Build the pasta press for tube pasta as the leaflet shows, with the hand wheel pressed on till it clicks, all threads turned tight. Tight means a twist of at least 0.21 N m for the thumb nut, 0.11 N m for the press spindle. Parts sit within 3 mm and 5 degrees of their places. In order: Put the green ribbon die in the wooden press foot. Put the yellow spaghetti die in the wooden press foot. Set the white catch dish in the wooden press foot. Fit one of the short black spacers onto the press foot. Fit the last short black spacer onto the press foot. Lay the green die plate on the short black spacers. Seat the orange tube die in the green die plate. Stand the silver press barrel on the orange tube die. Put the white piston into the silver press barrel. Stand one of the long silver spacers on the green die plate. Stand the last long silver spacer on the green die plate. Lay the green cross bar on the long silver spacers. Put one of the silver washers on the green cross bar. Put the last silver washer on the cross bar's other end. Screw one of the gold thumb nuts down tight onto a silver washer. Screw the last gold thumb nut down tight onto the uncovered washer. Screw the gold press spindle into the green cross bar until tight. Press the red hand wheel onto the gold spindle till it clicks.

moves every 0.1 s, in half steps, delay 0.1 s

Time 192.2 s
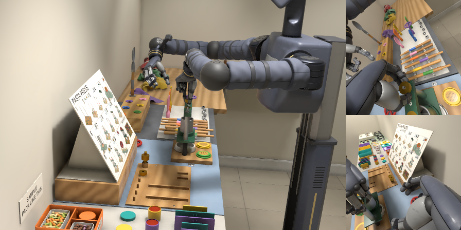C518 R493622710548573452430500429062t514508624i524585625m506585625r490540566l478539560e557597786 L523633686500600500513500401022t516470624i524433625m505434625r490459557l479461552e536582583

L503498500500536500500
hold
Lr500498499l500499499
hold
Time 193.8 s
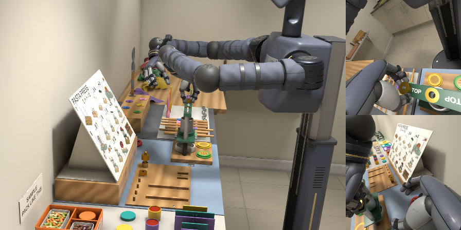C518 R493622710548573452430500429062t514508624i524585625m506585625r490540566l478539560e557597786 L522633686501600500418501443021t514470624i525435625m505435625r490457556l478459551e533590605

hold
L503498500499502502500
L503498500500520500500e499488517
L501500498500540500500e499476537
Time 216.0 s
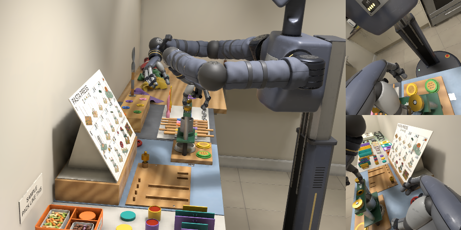C518 R493622710548573452430500429062t514508624i524585625m506585625r490540566l478539560e557596786 L529632663500600501404500473057t507493624i524421625m506421625r490460566l478461559e535584588

L511500473t510491500
L502500471t512495501
L490500470t513500501
L481502475t511506502
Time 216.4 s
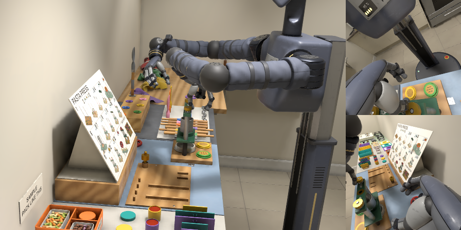C518 R494622710548573452430500429062t514508624i524585625m506585625r490540566l478539560e557596786 L532632659500600501404500474040t509476623i524421625m506421625r490460566l478461559e536584584

L473504487t508511502
L471504498t503514502
L473504509t497516501
L481502518t494513500
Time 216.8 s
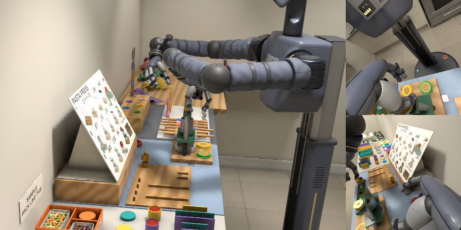C518 R494622710548573452430500429062t514508624i524585625m506585625r490540566l478539560e557596786 L528632656500600501404500473043t525478624i524421625m506421625r490460566l478461559e536584583

L492500524t492509500
L501500526t491504500e494492521
L510498523t490499500
L518498516t492494500
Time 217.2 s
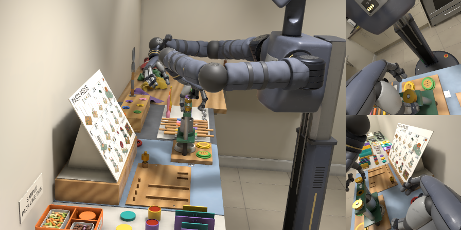C518 R493622710548573452430500429062t514508624i524585625m506585625r490540566l478539560e557597786 L526632660500600500404500472060t520495624i524421625m506421625r490460566l478461559e535584587

L522498507t494490500
L526498499t497488500
L524498491t501487500
L519500482t506487500
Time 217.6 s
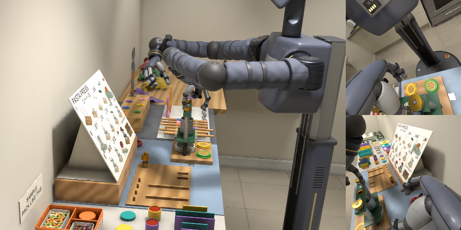C518 R493622710548573452430500429062t514508624i524585625m506585625r490540566l478539560e557597786 L529632662500600500404500473060t509495624i524421625m506421625r490460566l478461559e535584588

L509500474t510489501
L502500468t513493501
L490502470t513500501
L481504475t512506502
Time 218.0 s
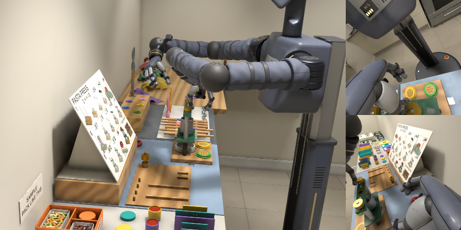C518 R494622711548573452430500429062t514508624i524585625m506585625r490540566l478539560e557597786 L532632659500600501404500474039t508475623i524421625m506421625r490460566l478461559e536584584

L473504487t509512502
L470504497t504515502
L473504509t498517501
L478502516t494515501
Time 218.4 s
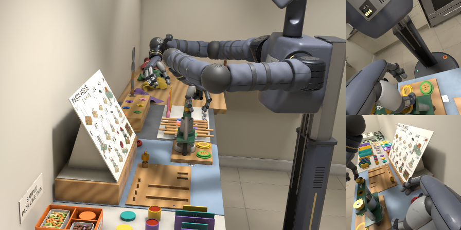C518 R494622710548573452430500429062t514508624i524585625m506585625r490540566l478539560e557597786 L528632656500600500404500473041t525477624i524421625m506421625r490460566l478461559e536585583

L476500509t493511500e496492515
L474500501t491505500
L482500497t494498500
Lt496494500
